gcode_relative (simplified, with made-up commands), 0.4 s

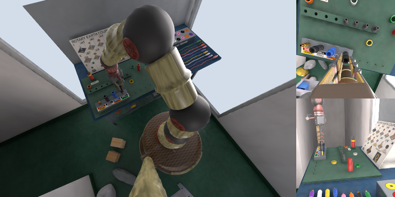R 512 140 1005, 1 0 -100, 28 -96 0, 23. Camera 32 165 1736, 36 -20 -91, -48 -88 0

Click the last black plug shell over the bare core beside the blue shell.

G91 G1 X-1.6 Y-0.1 Z0.4 A0.0 B0.0 C0.0 S13.6
